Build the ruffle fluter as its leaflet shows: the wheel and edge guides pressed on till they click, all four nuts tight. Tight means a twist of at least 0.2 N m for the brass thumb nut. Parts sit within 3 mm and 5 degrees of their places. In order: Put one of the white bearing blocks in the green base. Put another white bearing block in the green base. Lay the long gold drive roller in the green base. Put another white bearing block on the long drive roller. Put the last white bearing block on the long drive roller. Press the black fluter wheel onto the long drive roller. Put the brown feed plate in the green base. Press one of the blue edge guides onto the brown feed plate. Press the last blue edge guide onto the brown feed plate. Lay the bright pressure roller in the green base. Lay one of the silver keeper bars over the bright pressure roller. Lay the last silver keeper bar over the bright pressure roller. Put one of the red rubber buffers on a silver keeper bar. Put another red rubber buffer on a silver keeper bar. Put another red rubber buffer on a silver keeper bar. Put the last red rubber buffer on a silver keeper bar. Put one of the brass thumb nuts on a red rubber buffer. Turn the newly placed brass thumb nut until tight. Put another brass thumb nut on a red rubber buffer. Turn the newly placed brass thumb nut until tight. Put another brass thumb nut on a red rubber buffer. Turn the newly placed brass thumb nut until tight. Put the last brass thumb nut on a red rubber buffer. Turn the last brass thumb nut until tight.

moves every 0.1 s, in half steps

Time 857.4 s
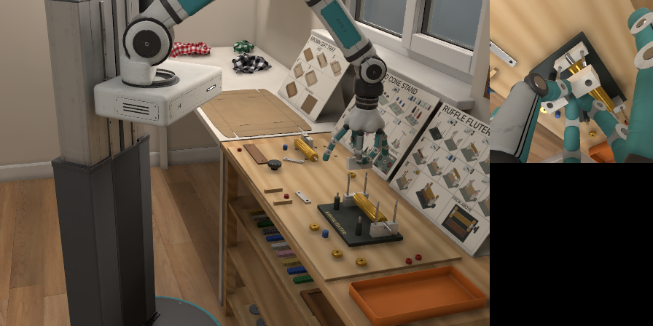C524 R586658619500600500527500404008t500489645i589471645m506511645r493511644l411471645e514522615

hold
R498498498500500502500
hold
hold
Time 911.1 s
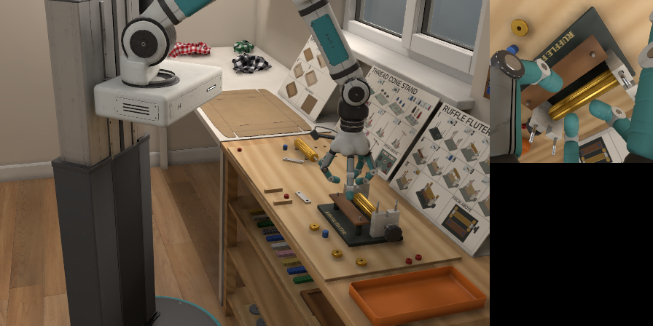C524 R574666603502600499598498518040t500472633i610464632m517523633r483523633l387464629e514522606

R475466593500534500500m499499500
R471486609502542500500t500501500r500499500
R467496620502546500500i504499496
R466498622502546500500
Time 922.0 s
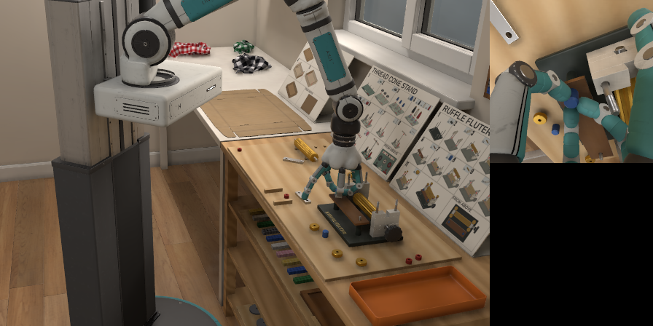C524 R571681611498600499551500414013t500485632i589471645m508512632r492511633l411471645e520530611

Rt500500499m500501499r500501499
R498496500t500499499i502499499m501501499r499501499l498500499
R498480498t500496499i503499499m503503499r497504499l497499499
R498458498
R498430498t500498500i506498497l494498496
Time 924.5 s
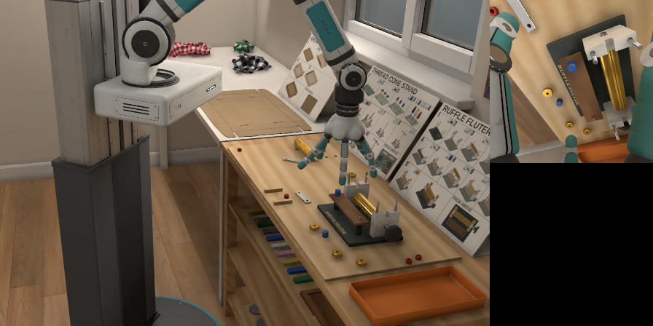C524 R571660610498600499552500414158t500412647i611464631m552572647r448572647l393466635e510517611

R495498492500492500500t500512500m494492500r506492500
R495498490500490500500t500508500m494492500r506492500l497499497
R493498487500488500500t500506500m494492500r506492500
R490498483500482500500m494492500r506491500
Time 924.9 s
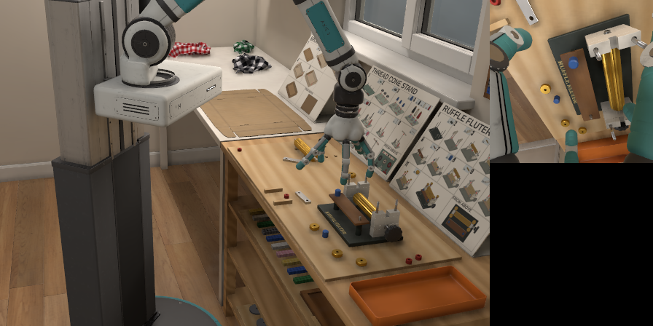C524 R571660608498600499558500418134t500426647i611464631m545562647r456561647l388464630e510516610

R490498481500476500500t500504500m494491500r506491500
R490498477500474498500t500505500m494491500r506491500
R490498475502472498500t500507500m494491500r507491500
R489496473502470500500t500507500m493491500r507491500
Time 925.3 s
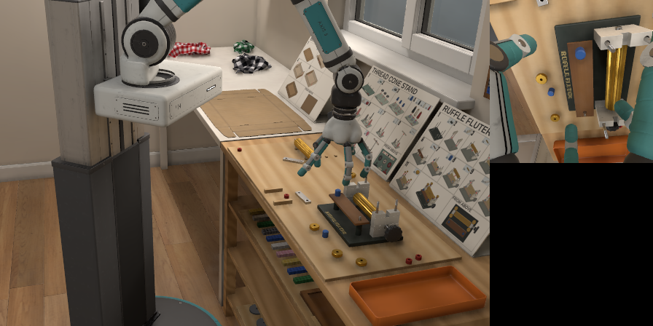C524 R569660604499600499573500431112t500433647i611464631m537551647r463550647l389464631e509516607

R487498471500468500500t500507500m493491500r507491500
R487500469500466500500t500508500m493491500r507491500
R487500469500464500500t500508500m493491500r507491500
R487498469500464500500t500508500m493490500r507490500
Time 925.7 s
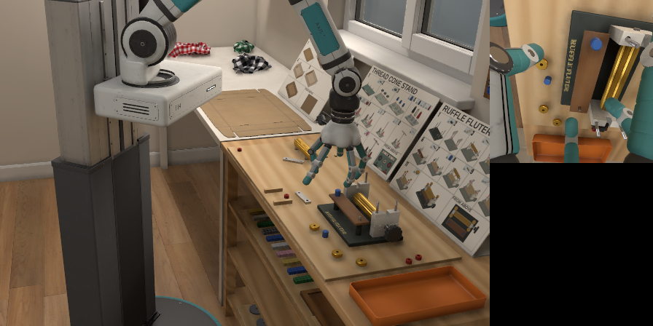C524 R567660597499600499588500452088t500443647i611464631m529540647r472539647l389464631e508515604

R487502469500464500500t500508500m493490500r507490500
R487510469500466500500t500509500m493490500r507490500
R487514467500466500500t500510500m493491500r507491500
R487516467500464498500t500511500m493491500r504494500
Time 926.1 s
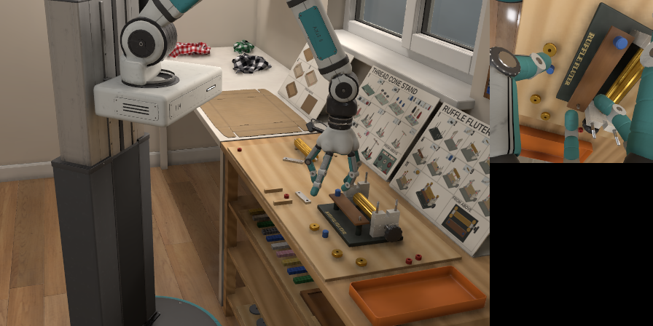C524 R564663591499600500597501478061t500454647i611464631m521529647r480528647l389464631e508516600

R487518469500466498500t500511500m496495500r503495500
R487524473500468500500t500511500m497496500r503496500
R489530473500470500500t500511500
R490534475500472500500t500506499
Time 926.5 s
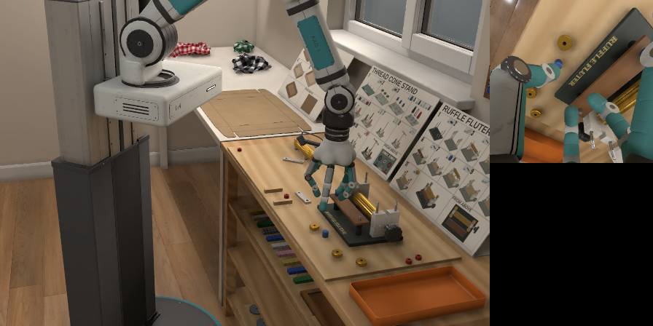C524 R562668585500600500600500503042t500468647i611464631m516523647r484523647l389464631e510519596

R490532477500474500500t500502499m499499499r501499499
R490532481500478500500t500503500m500500499
R492532485500484500500
R495532488500488498500r499500500
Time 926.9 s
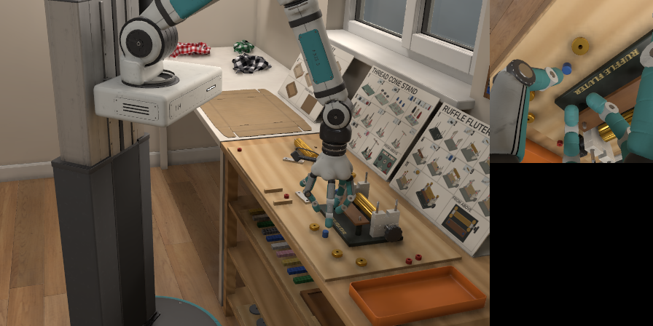C524 R561676580499600500598501520038t500472647i611464631m516522646r485521646l389464631e513524593

R495530490500492498500
R495526492500494500500
R496522496500494500500
R496516498
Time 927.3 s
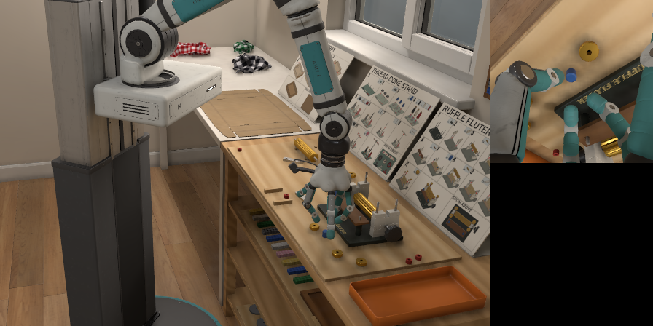C524 R560682579500600500597500525038t500473647i611464631m516522646r484521646l389464631e516528591

R496512498
R498510498
R500506500
R500502500
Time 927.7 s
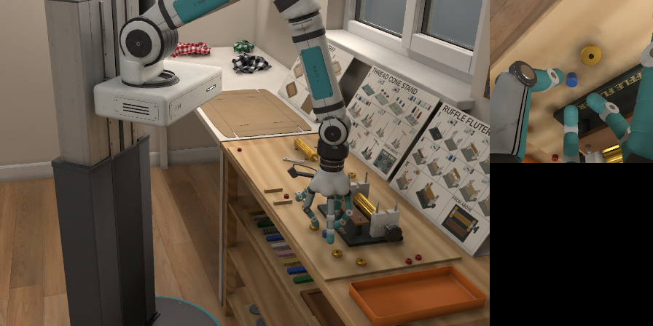C524 R560685579500600500597500525038t500473647i611464631m516522646r484521646l389464631e517530591

hold
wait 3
R496498500
hold
R496498498
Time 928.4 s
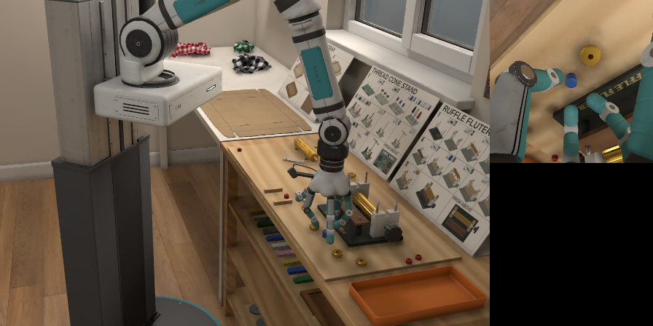C524 R560685579500600500597500525038t500473647i611464631m516522646r484521646l389464631e517530591

hold
hold
hold
R498510500t500504500m499498501r502498501
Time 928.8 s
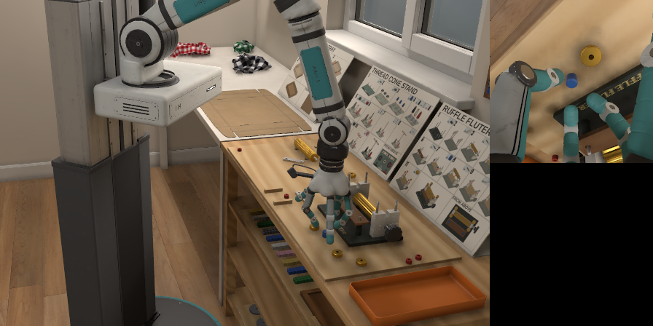C524 R560685579500600500597500525038t500473647i611464631m516522646r484521646l389464631e517530591

R500522500t500506500m498496501r503497501
R500528500t500506500m497496500r503496500
R500524500t500506500m496495500r504495500
R498514500t500506500m496495500r504495500
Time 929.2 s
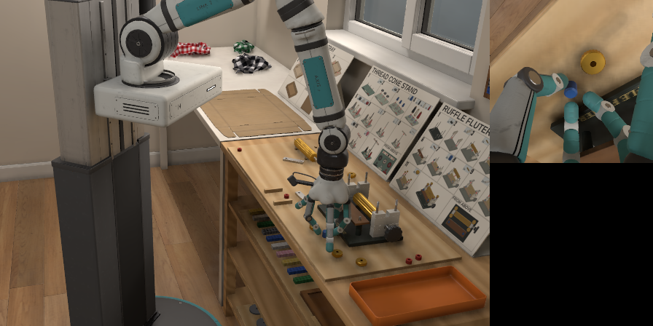C524 R560691579500600500597500525025t500481647i611464631m513518647r488517647l389464631e520535590

Rt500506500m497495500r504495500
Rt500506499m496495499r504495499
Rt500506499m496495499r504495499
Rt500502500m497495500r501499500
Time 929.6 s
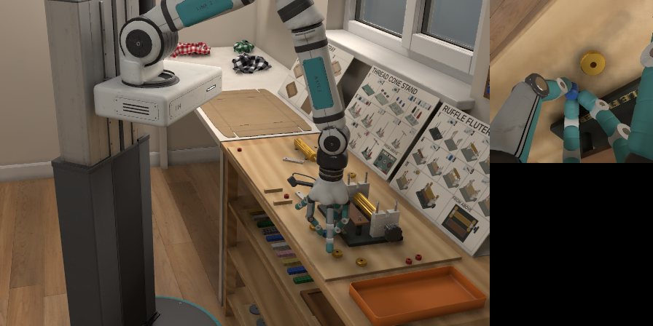C524 R560691579500600500597500525014t500487647i611464630m509513647r491513648l389464631e520535590

Rt500504498i501500499m498497498r503496498
Rt500514491i499501501m493490492r508488492l501500501
Rt500520487i495502504m490487489r511485489l504501504
Rt500518488i494502505l507502506
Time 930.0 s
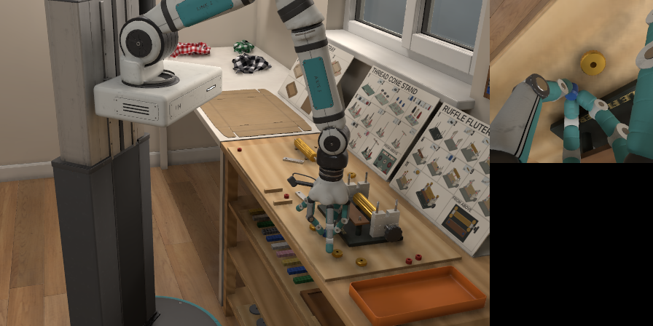C524 R560691579500600500597500525011t500488646i606466635m508511646r492512647l391465633e520535590

Ri494502505r511485489l507502506
R498496498i497501502m491487491l506502505
R498486498i498500501l505501503
R500472498
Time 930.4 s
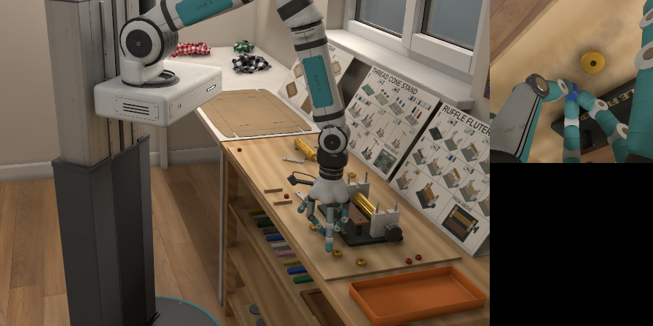C524 R560689579500600500597500525011t500488646i600467639m508511646r492512647l400467640e520534590

R506452499500504500500i496501502
R516434498500510500500i495502503l499500499
R538426496500522500500
R558432492500532500500i495502503
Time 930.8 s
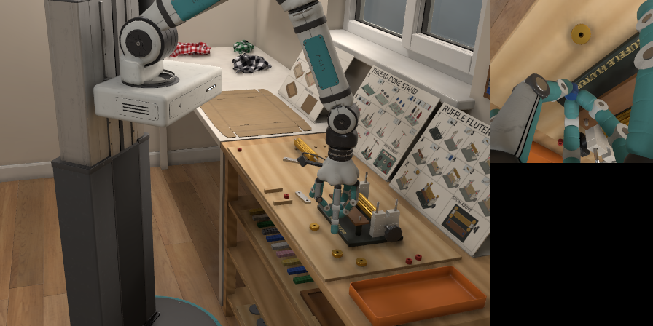C524 R567675579500600500599500514011t500488646i596469642m508511646r492512647l405469643e515526592

R571454491500536500500t500520487m489486489r512483487
R570478493500536500500t500522485m488484488r513481485
R552500495500528500500t500524483i498501501m487482486r514479484
R532508495500518500500
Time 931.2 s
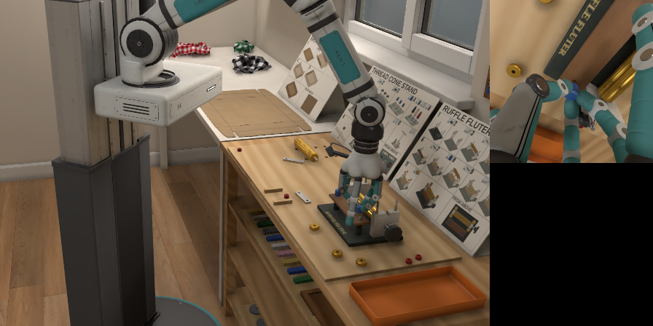C524 R580672577499600500600501490010t500489646i592470644m508511646r492512647l405469643e517529593

R514508497t500522485i498500501m488484488r513481486
Rt500517489i498501501m491488491r510485489
hold
Ri499500500
Ri499500500
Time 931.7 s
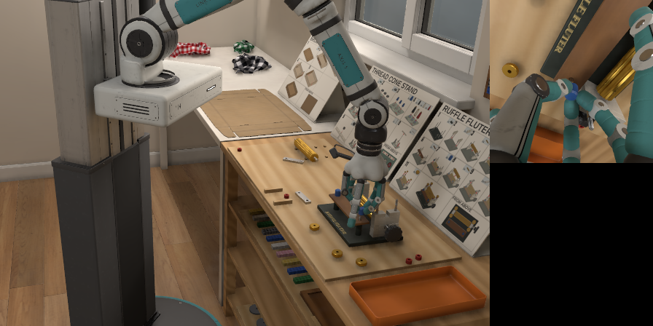C524 R581673577500600500599500488010t500488646i590471645m508511646r492512647l405469643e519531593

R496498500500500498500
R496500500
R496502500498500498500
R494504501
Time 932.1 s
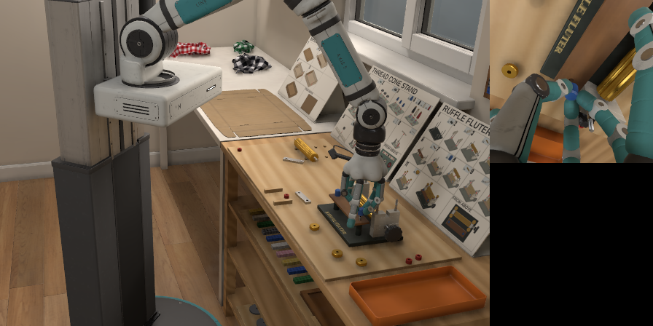C524 R581674577501600499599499488010t500488646i589471645m508511646r492512647l405469643e519531593

R496506500
R496508498
R498506498
R498504500
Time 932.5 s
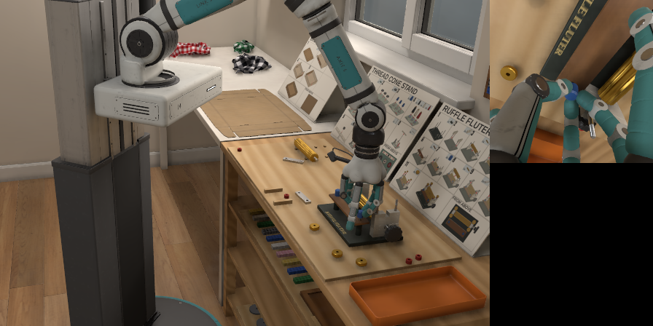C524 R581675577501600498599499488010t500488646i589471645m508511646r492512647l405469643e519532593

R498504500
hold
hold
hold
R498506498
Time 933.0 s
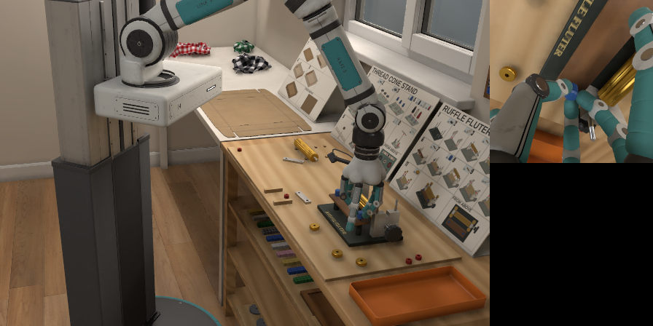C524 R581676577501600498599499488010t500488646i589471645m508511646r492512647l405469643e519532593

R498512498
R498512500
R498512500t500519488r511484488
R498514500t500521486m489486490r512482487
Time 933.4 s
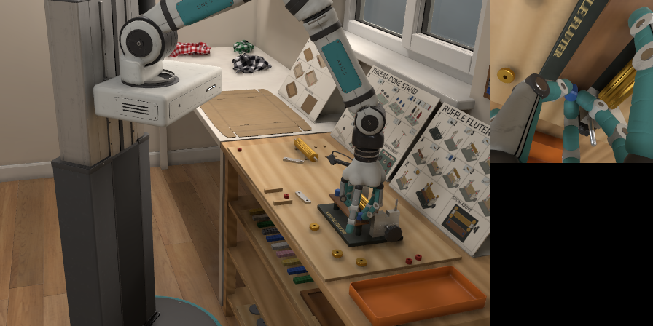C524 R581677577501600498599499488010t500488646i589471645m508511645r492511646l405469643e520534593

R496516498t500524483m488484488r514481485
R496516500r514480484
R496514500t500525482m487482486r514481485
R496508500
R496504500
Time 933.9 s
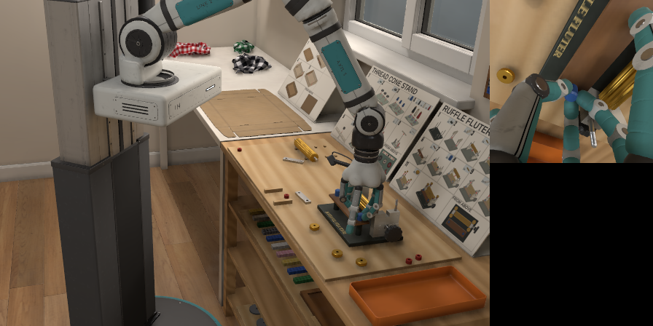C524 R581678577501600498599499488010t500488646i589471645m508511645r492511646l405469643e520534593

R498498500
R496494500
hold
Rt500522485i499500500m488483487r513482486
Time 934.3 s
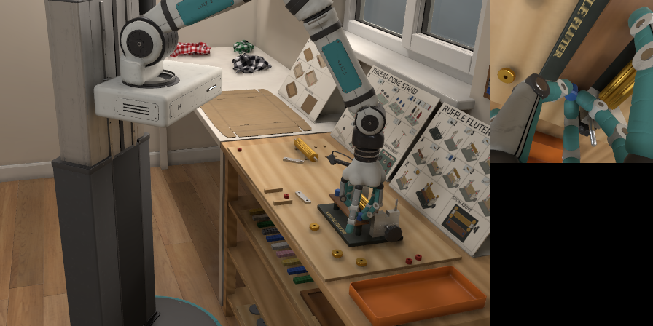C524 R581677577501600498599499488010t500489646i589471645m508511646r492512647l405469643e520533593

Rt500520487m490485489r512483488
Rt500519488m490486490r511484489
Rt500515490m492488492r509487491l496499498
R498496498500502500500t500505497m497496498r503495497l499500499
Rt500500499m500500499r500500499l501500500
Rt500500499m500500499
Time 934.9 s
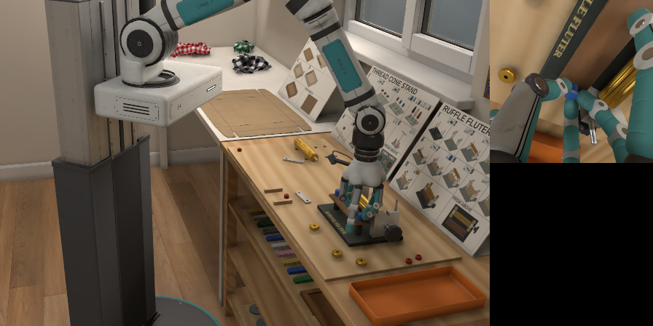C524 R581677577501600498599499487014t500487646i588471645m509512646r491513647l406469643e520533593

Rt500500499m500500499r500500499l503501502
Rt500499500m500501500r500501500l501500501
R498494500t500496500i505499498m502502500r499502500l499500500
R498482500t500492500i510497495m504506500r496505500l491497494
R498468500t500490500i516495491m506508500r495507499l491497494
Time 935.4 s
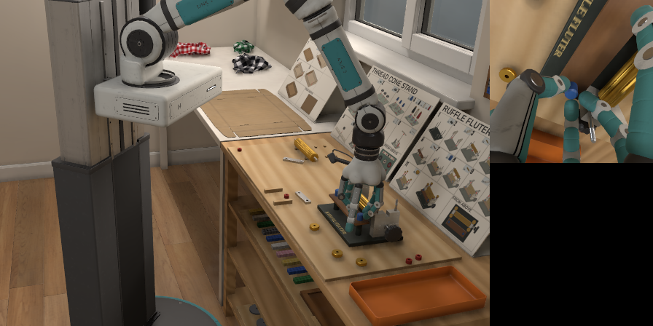C524 R581676577501600498599499488020t500482646i593470643m510515646r489515647l403469642e519532593

R498444498t500489501i515495490m507509501r494509500l488496491
R496426502500498500500t500489500i512496491m507510500r493509500l492498494
R496432517t500490500i508497493m506508500r494508500
R492450537500496500500i506498495m504505500r496505500l496499496
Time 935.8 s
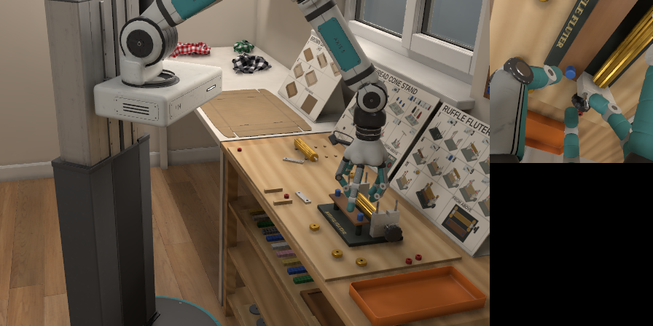C524 R580662579501600498599499488047t500468646i609465632m518526646r482525646l393466635e514523595

R490474565500494500500l496498496
R487490590500492502500l494498495
R483498610500490502500
R480498621502490500500
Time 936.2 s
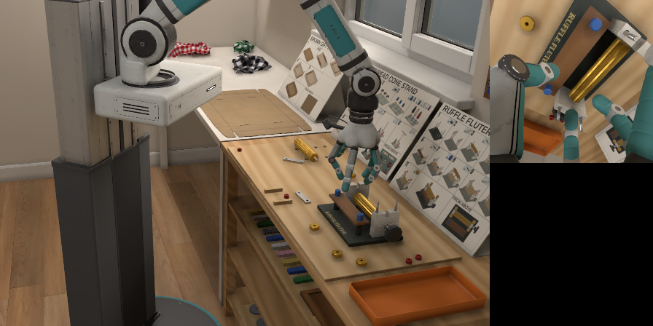C524 R578659598500600498600500494053t500465646i613463629m520528646r480528646l388464630e512519605

R478498625502490500500
R480498625502490500500
R480498625502488500500l498499498
R480498625502488500500
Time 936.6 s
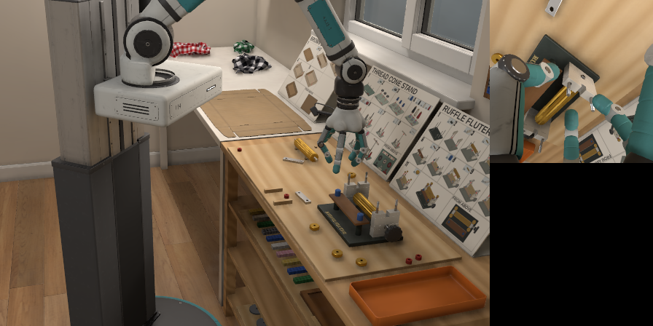C524 R574659625501600498600499503053t500465646i613463629m520528646r480528646l388464630e510517619

R480498627502490500500
R480498627502490502500l500500499
R480498625502488502500
R480498625502488500500
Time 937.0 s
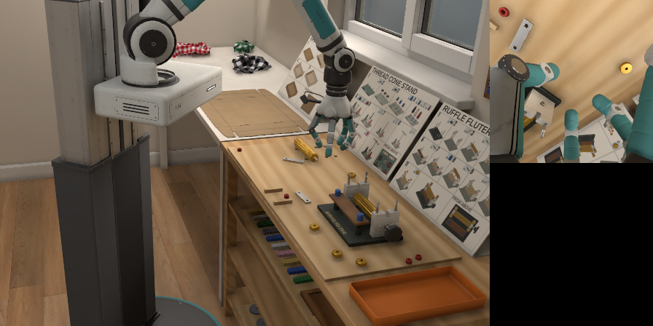C524 R570659653500600498599500511053t500465646i613463629m520528646r480528646l388464630e508518633

R480498625502490500500
R480500625502490500500l500500501
R480510625502488500500
R480524625502488500500l500500501
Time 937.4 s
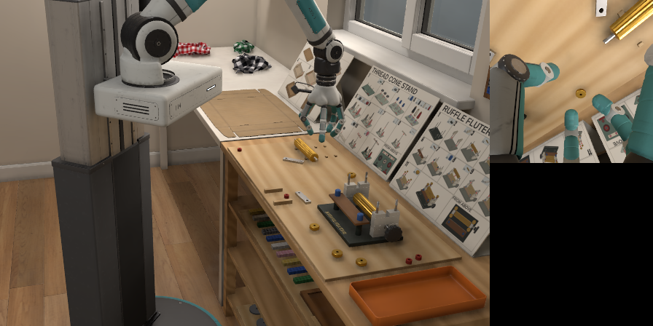C524 R566660681500600499598500519053t500465646i613463629m520528646r480528646l387463629e506523646

R480546625502490500500
R482562622502490500500
R483570610502490500500l499500499
R483568592502490500500
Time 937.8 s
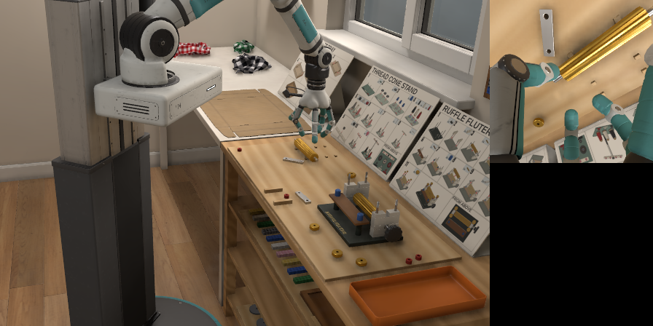C524 R563673708500600499596501527053t500465646i613463629m520528646r480528646l389464631e507538662

R488550563
R494530539504496500500l498499498
R498512516
R498502502
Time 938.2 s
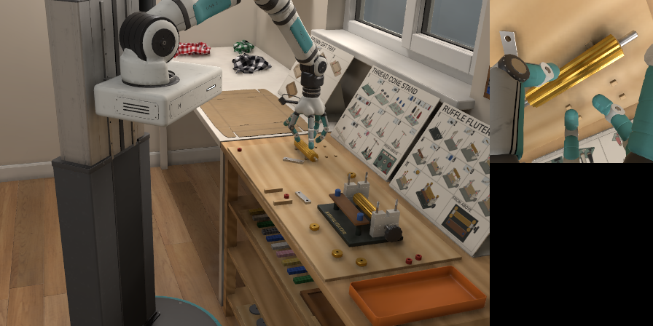C524 R561681718500600500595500530053t500465646i613463629m520528646r480528646l388464630e507547668

hold
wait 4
R500498498
hold
hold
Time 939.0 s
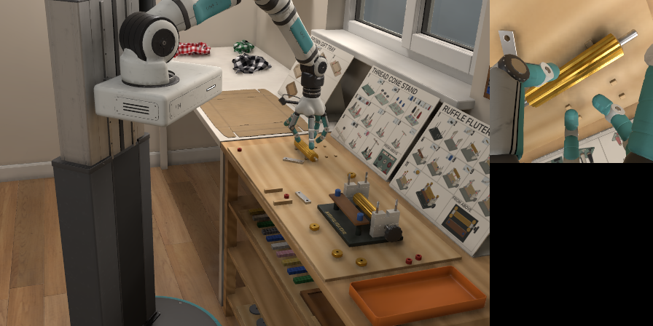C524 R561681718500600500595500530053t500465646i613463629m520528646r480528646l387463629e507547668

hold
R496506498t500503500m498498500r502498500
R496516498t500504500m498496500r503496500
R496530498t500504500m498496500
R496538498t500504500m497496500r503496500
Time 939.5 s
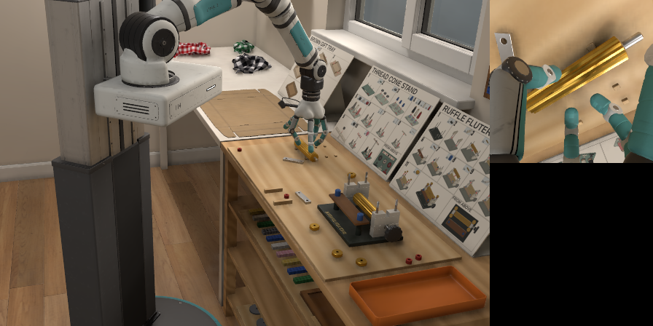C524 R561685718500600500595500530046t500469646i613463629m519525646r482525646l387463629e508550668

R496534498500502498500t500504500m497497500r503496500
R496522498t500504500m497497500r503496500
R498510498500500500500t500504500m497496500r503496500
Rt500504500m497496500r503496500
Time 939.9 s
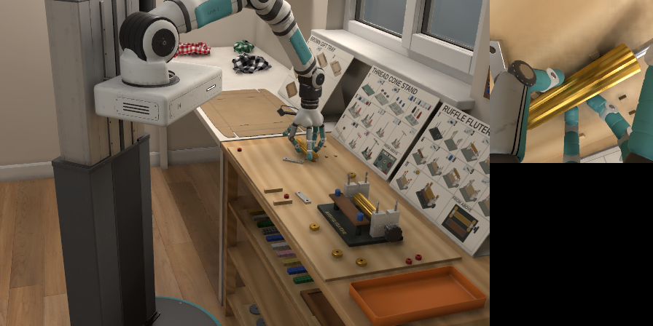C524 R561691718500600500596500529036t500474646i613463629m515521647r485521647l387463629e508554669

Rt500504500m497496500r499500500
Rt500501500m500499500r500499500
Rt500510495i499500501m495492495r506491495l502501501
Rt500519489i496501504m490485490r511484490l504502504
